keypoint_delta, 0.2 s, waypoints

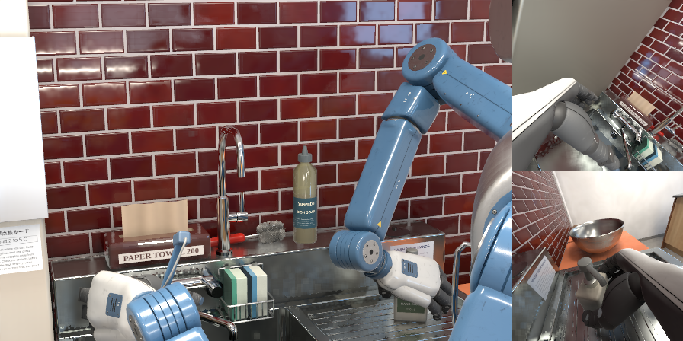R 340 632 1593, 10 71 70, 99 0 -14, 85, tips 21 13 176, 30 120 178, 5 120 178, -18 120 172, -39 121 155. L -192 473 1209, 23 37 90, 96 5 -27, 136, tips 21 15 175, 30 -148 177, 6 -149 178, -18 -150 173, -40 -147 146. Camera 1529, 0 21 98, 100 2 0

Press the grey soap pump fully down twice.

R500500500495500501504500499t500498500i500502500m500501500r500502500l500504500 L500500500500500500500500500
